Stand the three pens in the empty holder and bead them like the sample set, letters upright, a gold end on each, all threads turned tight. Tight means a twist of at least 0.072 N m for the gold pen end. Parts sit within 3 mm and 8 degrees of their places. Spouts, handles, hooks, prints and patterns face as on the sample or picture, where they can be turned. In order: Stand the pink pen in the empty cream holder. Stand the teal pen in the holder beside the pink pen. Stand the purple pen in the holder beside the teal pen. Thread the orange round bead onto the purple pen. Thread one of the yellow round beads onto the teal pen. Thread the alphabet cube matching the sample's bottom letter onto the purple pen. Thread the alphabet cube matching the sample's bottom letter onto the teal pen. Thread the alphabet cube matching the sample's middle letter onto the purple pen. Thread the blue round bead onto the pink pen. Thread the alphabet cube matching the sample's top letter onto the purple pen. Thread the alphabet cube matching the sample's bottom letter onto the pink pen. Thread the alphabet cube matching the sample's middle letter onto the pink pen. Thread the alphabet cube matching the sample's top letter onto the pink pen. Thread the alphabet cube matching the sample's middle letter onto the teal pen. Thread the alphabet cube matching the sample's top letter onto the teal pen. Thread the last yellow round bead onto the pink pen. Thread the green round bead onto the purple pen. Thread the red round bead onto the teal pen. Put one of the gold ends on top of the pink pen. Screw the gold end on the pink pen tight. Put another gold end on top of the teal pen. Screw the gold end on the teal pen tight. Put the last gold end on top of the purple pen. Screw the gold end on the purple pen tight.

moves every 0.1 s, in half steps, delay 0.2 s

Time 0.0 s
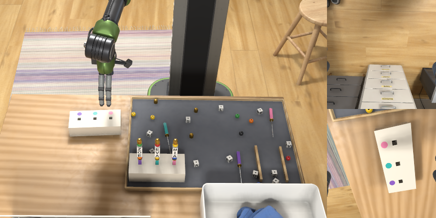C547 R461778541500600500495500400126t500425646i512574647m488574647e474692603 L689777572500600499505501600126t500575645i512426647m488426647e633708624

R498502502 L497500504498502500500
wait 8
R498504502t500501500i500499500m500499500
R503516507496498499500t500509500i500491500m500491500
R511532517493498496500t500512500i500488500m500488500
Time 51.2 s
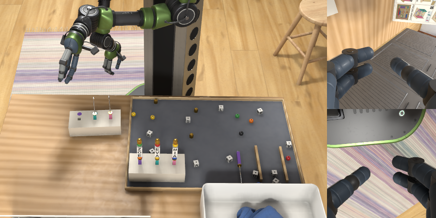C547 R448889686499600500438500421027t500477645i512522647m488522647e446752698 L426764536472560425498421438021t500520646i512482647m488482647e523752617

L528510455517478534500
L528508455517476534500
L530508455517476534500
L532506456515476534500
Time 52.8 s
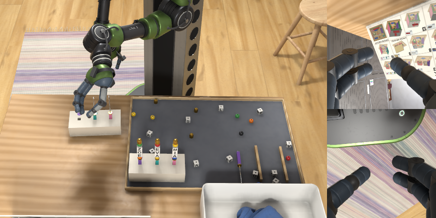C547 R448888686499600500438500421027t500477645i512522647m488522647e446752698 L448766501463558427583486446021t500520646i512482647m488482647e518751609

L551498460506470532500
L553498460506470532500
L555498462506468532500
L558498465504468531500
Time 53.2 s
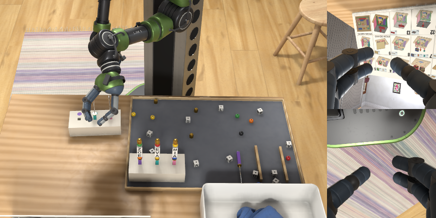C547 R448888686499600500438500421027t500477645i512522647m488522647e446752698 L457766493465554423593507463021t500520646i512482647m488482647e517751606

L558496465504468531500
L560496466504468531500
L562496466504468531500
L564498468502466529500
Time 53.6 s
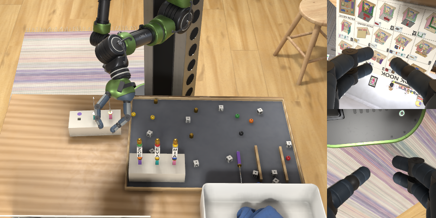C547 R448888686499600500438500421027t500477645i512522647m488522647e446752698 L467765486470549418595527482021t500520646i512482647m488482647e517750603

L565498471502466529500
L565498473502466529500
L567498473502466529500
L570500476502466529500
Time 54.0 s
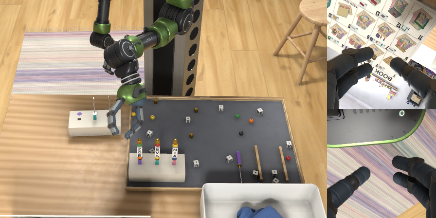C547 R448888686499600500438500421027t500477645i512522647m488522647e446752698 L478764480479546414589545502021t500520646i512482647m488482647e518750600

L572500478502466529500
L571500482501464527500
L571500482501464527500
L573500485501464527500
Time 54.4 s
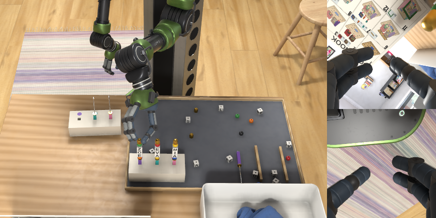C547 R448888686499600500438500421027t500477645i512522647m488522647e446752698 L491764475489545411577560521021t500520646i512482647m488482647e519749597

L570500488501466527500
L548500494501476516500
L523500499500488508500
hold
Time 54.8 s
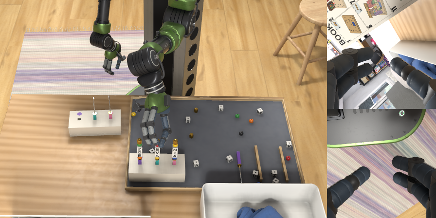C547 R448888686499600500438500421027t500477645i512522647m488522647e446752698 L504764471502544410559572537021t500520646i512482647m488482647e521749594

hold
hold
hold
hold
hold
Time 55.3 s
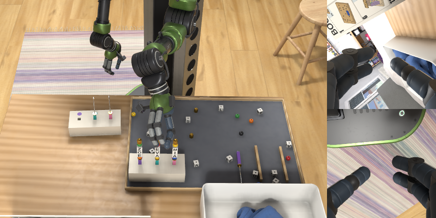C547 R448888686499600500438500421027t500477645i512522647m488522647e446752698 L507764471505545411554574540021t500520646i512482647m488482647e521748593

hold
L525502499500488510500
L550506496502476519500
L569510494503466525500
L571514492503464527500
L571518494504464527500
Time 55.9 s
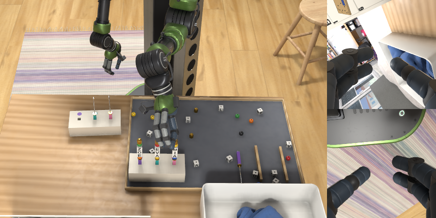C547 R448888686499600500438500421027t500477645i512522647m488522647e446752698 L513764470509546412545577545021t500520646i512482647m488482647e522748592

L568522498504464527500
L565526501507464526500
L563530503507464526500
L561534502507464526500
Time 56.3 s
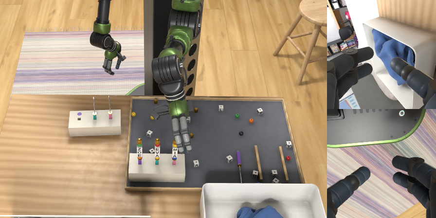C547 R448888686499600500438500421027t500477645i512522647m488522647e446752698 L525768469521551417520581555021t500520646i512482647m488482647e524747589

L558536506509466526500
L556538508509466526500
L551540509510466529500
L549542510510466529500
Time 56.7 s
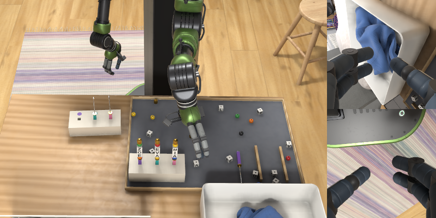C547 R448888686499600500438500421027t500477645i512522647m488522647e446752698 L537774469530559425494579560021t500520646i512482647m488482647e527746585

L548540514511466527500
L548538516511466525500
L545538518511464525500
L543538519513464527500
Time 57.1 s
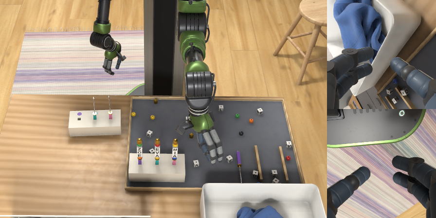C547 R448888686499600500438500421027t500477645i512522647m488522647e446752698 L546782471534569436467572561021t500520646i512482647m488482647e530745581

L543534521513466527500
L542532523513466525500
L540532525513466525500
L535530526513466525500
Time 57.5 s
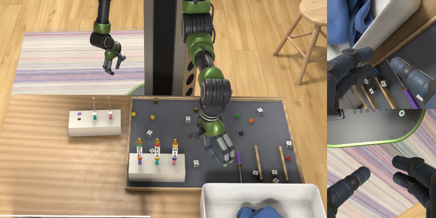C547 R448888686499600500438500421027t500477645i512522647m488522647e446752698 L554789474534580450443560557021t500520646i512482647m488482647e534743578

L535528528513466525500
L533524529513466525500
L533522529515464526500
L530520531515466524500
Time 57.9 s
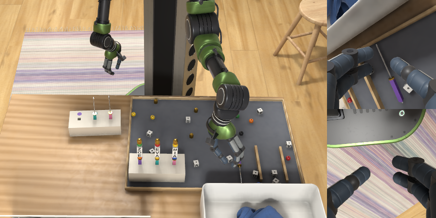C547 R448888686499600500438500421027t500477645i512522647m488522647e446752698 L561795479530589465424545547021t500520646i512482647m488482647e538741575

L528518532515466524500
L528516532515466526500
L526514532515466526500
L524512534515468526500
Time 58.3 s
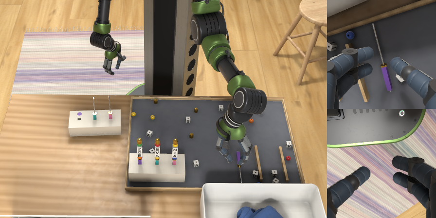C547 R448888686499600500438500421027t500477645i512522647m488522647e446752698 L566798485522595479409528532021t500520646i512482647m488482647e543739573

L524508534517468526500
L522504533517468526500
L518504530515472524500
L512512521511480517500
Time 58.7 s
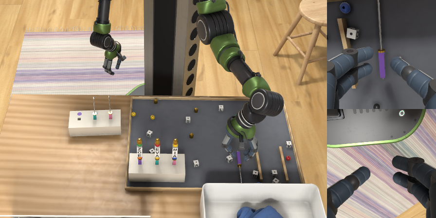C547 R448888686499600500438500421027t500477645i512522647m488522647e446752698 L570800490509599493401510514021t500520646i512482647m488482647e549737572

L507522514506488509500
L503520507
hold
L500502502
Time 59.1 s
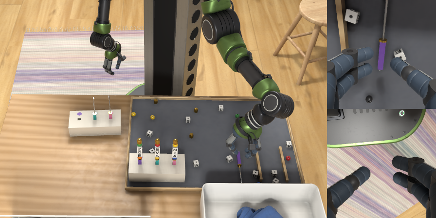C547 R448888686499600500438500421027t500477645i512522647m488522647e446752698 L572803494499600500400499502021t500520646i512482647m488482647e553735571

hold
hold
L500506512t500497499i500502499m500502499
L497514522t500493498i500505499m500505499
L497524536498500498500t500497499i500502499m500502499
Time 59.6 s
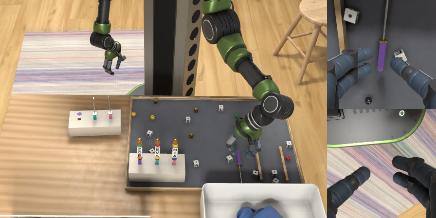C547 R448888686499600500438500421027t500477645i512522647m488522647e446752698 L572804494499600500400499502021t500520646i512482647m488482647e553735570

L497532542t500496498i500503499m500503499
L497538532t500502501i500499501m500500501
L498540518i500499501m500499501
L499536506
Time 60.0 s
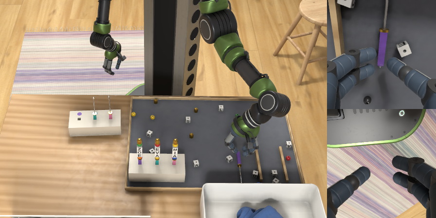C547 R448888686499600500438500421027t500477645i512522647m488522647e446752698 L572808500500600500400500502013t500515644i512485646m488485646e551739575

L500526502
L500514502
L500506502
hold
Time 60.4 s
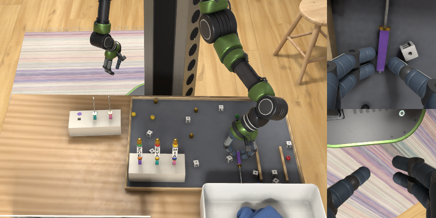C547 R448888686499600500438500421027t500477645i512522647m488522647e446752698 L572814501500600500400500502016t500517645i512484647m488484647e551739576

Lt500496500i500504500m500504500
Lt500495500i500505500m500505500
Lt500495500i500505500m500505500
Lt500495500i500505500m500505500
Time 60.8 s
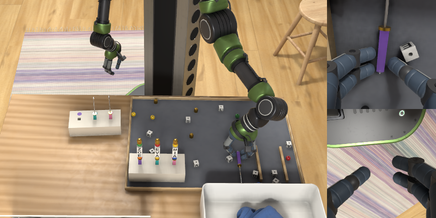C547 R448888686499600500438500421027t500477645i512522647m488522647e446752698 L572814501500600500400500502013t500515646i512485647m488485647e551739576

Lt500499500i500502500m500506500
Lt500497499i500502499m500502499
Lt500494497i500504498m500504498
Lt500492496i500505497m500504497
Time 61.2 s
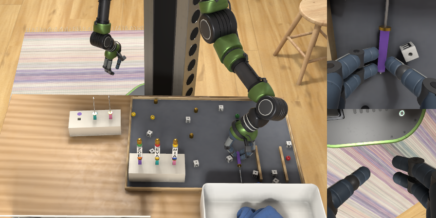C547 R448888686499600500438500421027t500477645i512522647m488522647e446752698 L572814501500600500400500502007t500513646i512488647m488489648e551739576

Lt500492497i500506498m500505498
Lm500506498
Lt500494498
hold
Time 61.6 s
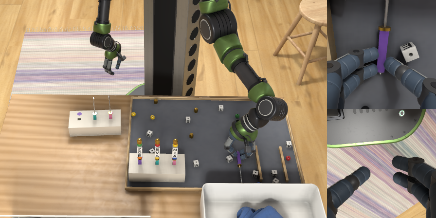C547 R448888686499600500438500421027t500477645i512522647m488522647e446752698 L572814501500600500400500502006t500512645i512489647m488489647e551739576

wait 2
L502500502500498500500
L501500504500494500500
L503500505500488500500
L505500505500482500500
L505500503500478500500
L505500503498476500500
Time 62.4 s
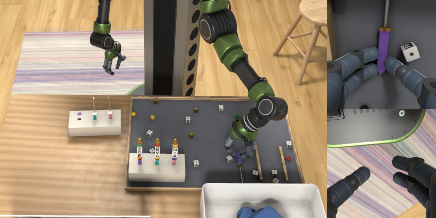C547 R448888686499600500438500421027t500477645i512522647m488522647e446752698 L572814501500600500400500498006t500512645i512489647m488489647e551739577

L507500506498478500500
L507500506500480500500
L505500505500484500500
L502500502500488500500t500495498i500505498m500505498
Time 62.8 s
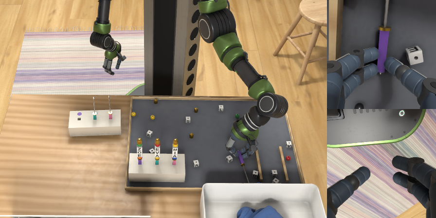C547 R448888686499600500438500421027t500477645i512522647m488522647e446752698 L573814502501600500401500484006t500512645i512489647m488489647e551741579

L502502502t500498499i500502499m500502499
Lt500501500i500499500m500499500
L500502502t500502500i500498500m500498500
Lt500503500i500496500m500496500
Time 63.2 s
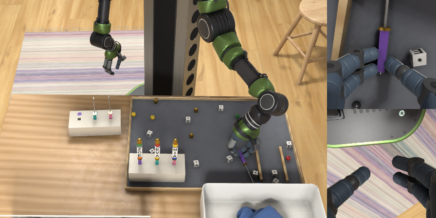C547 R448888686499600500438500421027t500477645i512522647m488522647e446752698 L574814502500600500403500476006t500512645i512489647m488489647e550741581

Lt500503500i500496500m500496500
Lt500503500
Lt500503500
hold
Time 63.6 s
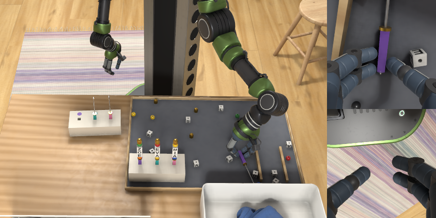C547 R448888686499600500438500421027t500477645i512522647m488522647e446752698 L574814502500600500403500476012t500515645i512486647m488486647e550741581

Lm500499500
hold
Lt500499500i500499500m500499500
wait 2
L500492502
L500480502
L500468502
L500464500t500503500i500498500m500497500
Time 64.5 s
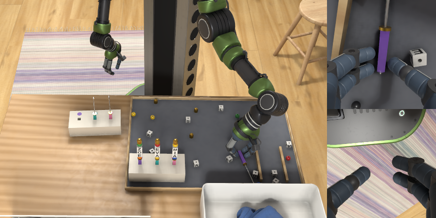C547 R448888686499600500438500421027t500477645i512522647m488522647e446752698 L574814502500600500403500476016t500517645i512484647m488484647e550742581

L506462483
L509464465m500498500
L511468459
L509478469
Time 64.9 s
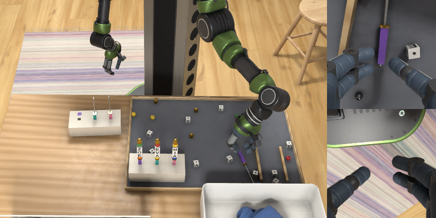C547 R448888686499600500438500421027t500477645i512522647m488522647e446752698 L574808501500600500403500476019t500518645i512482647m488482647e550742581

L506486483
hold
hold
hold
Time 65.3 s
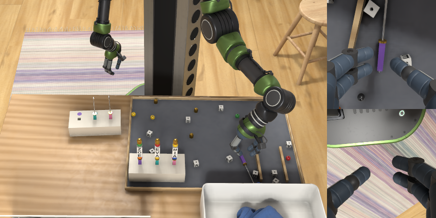C547 R448888686499600500438500421027t500477645i512522647m488522647e446752698 L576803495500600500403500476021t500519645i512482647m488481647e553738575

hold
L500518502498498500500
L500536502
L497550504500498500500
